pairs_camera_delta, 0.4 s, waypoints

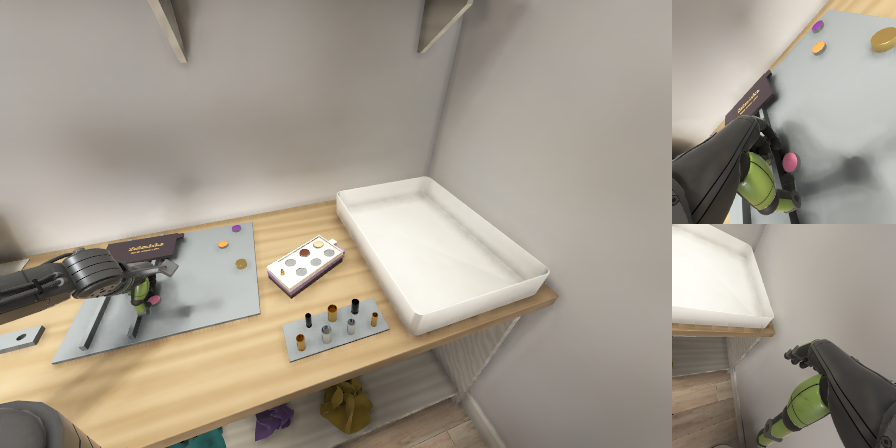R 418 164 284, 0 79 61, 39 -56 73, 96, tips 15 -12 123, 21 106 124, 4 106 125, -13 107 122, -28 104 102. L -432 176 634, -11 81 57, 30 57 -76, 22, tips 17 -21 107, 16 -73 108, 6 -44 74, -10 -41 66, -21 -39 60. Base. Camera 545, 0 -79 -61

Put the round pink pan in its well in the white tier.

R: position x=+0 y=+0 z=+0 | L: position x=+3 y=+13 z=+11 grip=+1 thumb thumb_x=-1 thumb_y=+0 thumb_z=+0 index index_x=+0 index_y=-1 index_z=+0 middle middle_x=+0 middle_y=+0 middle_z=+0 ring ring_x=+0 ring_y=+0 ring_z=-1 little little_x=+0 little_y=+0 little_z=+0 | base forward=+0 left=+0 turn_left=+0.0
